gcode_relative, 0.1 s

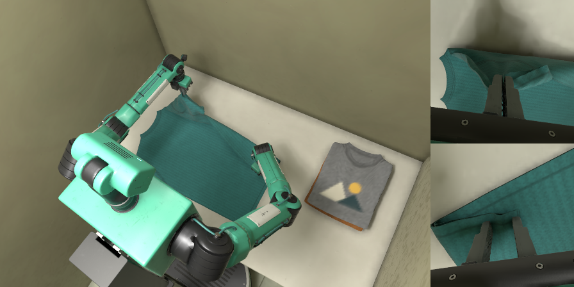R 572 -78 17, 0 0 -100, -98 18 0, 28. L 635 403 220, 1 0 -100, 10 -99 0, 3. Base. Camera 6 -495 1792, 28 35 -89, 58 -80 -13

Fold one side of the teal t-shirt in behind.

T1 G91 G1 X1.0 Y0.0 Z0.0 A0.0 B0.0 C0.0 S23.0
T2 G91 G1 X0.0 Y0.0 Z0.0 A0.0 B0.0 C0.0 S0.0
